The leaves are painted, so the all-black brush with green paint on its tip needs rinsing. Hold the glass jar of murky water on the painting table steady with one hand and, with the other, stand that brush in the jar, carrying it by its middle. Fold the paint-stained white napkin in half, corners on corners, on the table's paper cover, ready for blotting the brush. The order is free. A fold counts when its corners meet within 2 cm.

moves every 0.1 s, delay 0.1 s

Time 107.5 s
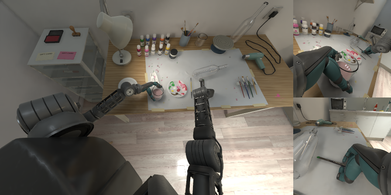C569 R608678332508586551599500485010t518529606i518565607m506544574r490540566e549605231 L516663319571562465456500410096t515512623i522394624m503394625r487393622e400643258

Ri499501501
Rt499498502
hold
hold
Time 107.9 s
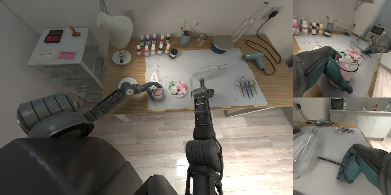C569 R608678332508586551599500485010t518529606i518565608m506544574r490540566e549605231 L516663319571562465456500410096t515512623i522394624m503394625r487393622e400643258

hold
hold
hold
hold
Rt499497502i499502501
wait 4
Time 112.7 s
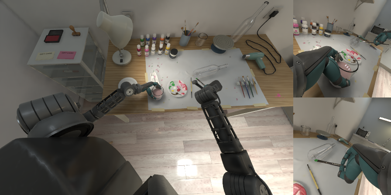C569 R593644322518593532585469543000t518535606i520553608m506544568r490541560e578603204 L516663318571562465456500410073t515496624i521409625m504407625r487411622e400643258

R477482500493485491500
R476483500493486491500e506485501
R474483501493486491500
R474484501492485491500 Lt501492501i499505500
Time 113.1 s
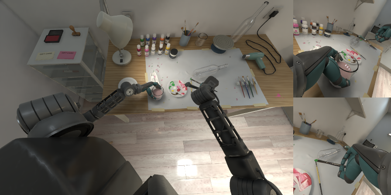C569 R583636321525593527568463564000t518535606i520553608m506544568r490541560e581598204 L516663318571562465456500410073t515496624i521409625m504407625r487411622e400643258

R473487502492485491500
R472487502493485491500
R471489502493486491500
R472489502493486491500
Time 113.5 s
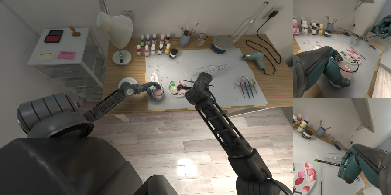C569 R572630321532592523546463581000t518535606i520553608m506544568r490541560e582593205 L516663319571562465456500410073t515496624i520409625m504407625r487411622e400643258

R471490503492485492500e499485510
R471491503492485491500e498484511
R470493502493485491500e497486511
R470495502493486491500
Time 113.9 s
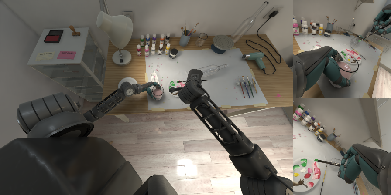C569 R560626322540589521522468592000t518535606i520553608m506544568r490541560e582587210 L516663318571562465456500410073t516496625i520409625m504407625r487411622e400643258

R471495502493486491500
R470495502493485491500
R470497501493485491500
R470498501493486491500
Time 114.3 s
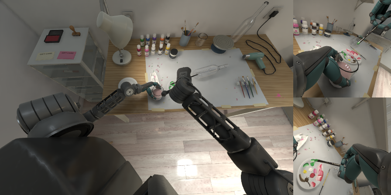C569 R547623323548585522498477597000t518535606i520553608m506544568r490541560e579582215 L516663318571562465456500410073t516496625i520409625m504407625r487411622e400643258

R469500501492486491500e491487514
R470501500492486491500e490487514
R471503499493486491500e491489512 Lt499491500
R474504498494487492500
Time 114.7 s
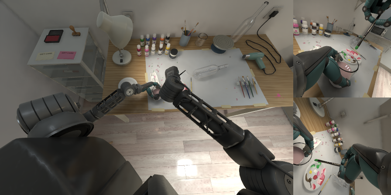C569 R534623323555580523474490596000t518535606i520553608m506544568r490541560e575577220 L516663319571562465456500410073t516496625i520409625m504407625r487411622e400643258

R480505498495490494500
R488503498497494497500
R494502499498497499500
R498500500
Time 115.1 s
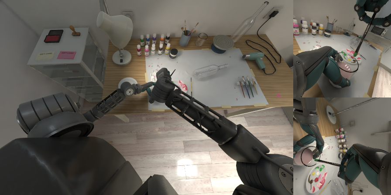C569 R526625322558577526460499592000t518535606i520553608m506544568r490541560e573575224 L516663318571562465456500410073t515496624i520409625m504407625r487411622e400643258

hold
hold
R498505500
R495511501
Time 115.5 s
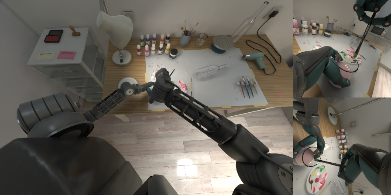C569 R525625322558577526459500591000t518535606i520553608m506544568r490541560e572575224 L516663318571562465456500410073t515496624i520409625m504407625r487411622e400643258

R492520501
R492528501
R492535501e492517504
R493536501e492525501
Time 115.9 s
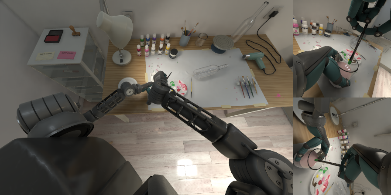C569 R523633322558577526459500591000t518535606i520553608m506544568r490541560e570580226 L516663318571562465456500410073t515496624i520409625m504407625r487411622e400643258

R496533500501500499500e493531497
R498529499e494531495
R499521500e495525495
R500514500e497518495
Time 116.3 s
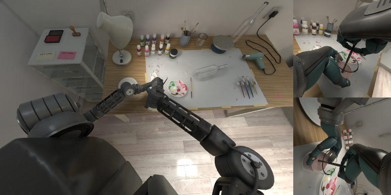C569 R521647323559576527459500591000t518535606i520553608m506544568r490541560e567592225 L516663319571562465456500410073t515496624i520409625m504407625r487411622e400643258

R500508500e498510497
R500504500
hold
R500501500
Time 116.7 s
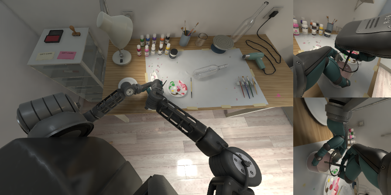C569 R520651323559576527459500591000t518535606i520553608m506544568r490541560e566597224 L516663319571562465456500410073t515496624i520409625m504407625r487411622e400643258

hold
hold
Rt501502500i500497499
Rt500501500i500499500
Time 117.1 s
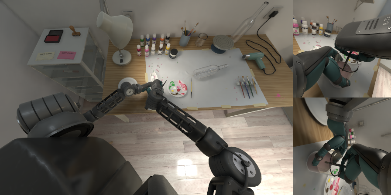C569 R520652323559576527459499591000t518535606i520553608m506544568r490541560e566597224 L516663318571562465456500410073t515496624i520409625m504407625r487411622e400643258

Rt500499500i500501500
Rt500496501i500504500
Rt500494501i500506499
Rt499491501i498513500m500500503r500499503
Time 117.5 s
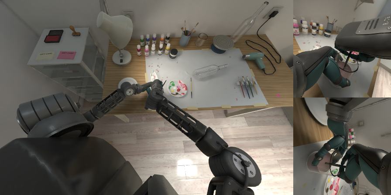C569 R520652323559576527459499591000t518533607i519554608m506544568r490541560e566597224 L516663318571562465456500410073t515496624i520409625m504407625r487411622e400643258

Rt499496499m500500504r500499504 Lt498492500i501504501m501502500
Rm500500505r500499505
hold
hold
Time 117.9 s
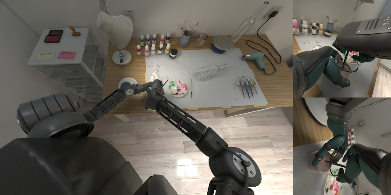C569 R520652323559576527459499591013t517527607i518566608m506543572r490540564e566597224 L516663319571562465456500410073t515496624i521409626m505407625r487411622e400643258

Rr500500501
hold
hold
R499497499t499490501i499512499m500500501 Lt500496500i500503500m500501500r500501500
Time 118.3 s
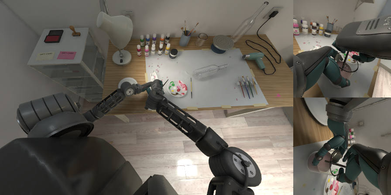C569 R520652323559576527459499591013t517527606i517567608m506543574r490540566e566597224 L516663319571562465456500410073t514496624i521408626m505407625r487411622e400643258

R497494498t498486508i498518508 Lt501500500i500501500m500501500r500501500
R495490496t497486507 Lt500502500i500498500m500498500r500498500
R493486495t498491506 Lt500504500i500495500m500495500r500495500
R492483493t498495503 Lt500512500i500489500m500489500r500487500
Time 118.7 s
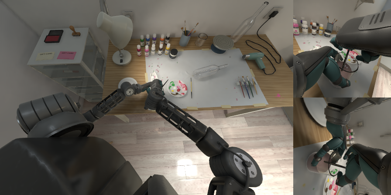C569 R519649322559576527459499591033t515515612i516583615m506543574r490540566e566596224 L516663319571562465456500410075t515497624i521408626m505407625r487410622e400643258

R491481491t499497502 Lt500515499m500488500r500488500
R491480489t500499501 L496499502t500511498
R492481488t501499500 L491497504i500496499r500494500
R493482487499500500500 L483494508
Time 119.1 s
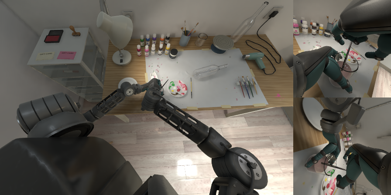C569 R516641318559576527459499591040t514510615i515585616m506543575r490540566e567594224 L515663319571562465456500410096t515512623i521397625m505394625r487397622e399643258

R494481487e505491499 L477491511m499500500
R495481486e506488499 L474488514
R495482486e505491499 L474485514
R496484486 L475483512
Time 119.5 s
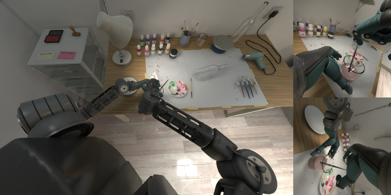C569 R513633312559577527459500591040t515509615i515585616m506543575r490540566e569590224 L506659323571562465456500410096t515513623i521394624m504393625r487393622e392639261

R496487488 L477484511
R498490491 L483488508
R499494494 L490492506
R500497497 L496496502
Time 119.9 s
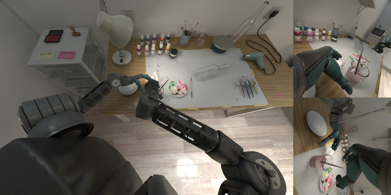C569 R511627307559577527459500591040t515509615i515585616m506543575r490540566e571588223 L497653328571562465456500410096t515513622i521394624m504393625r487393622e385634263

hold
hold
L500500500
hold
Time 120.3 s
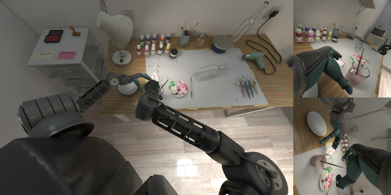C569 R511626306559576527459500591040t515509615i515585616m506543575r490540566e571587223 L496652328571562465456500410096t515513623i521394624m504393625r487393622e384633263

hold
hold
hold
hold
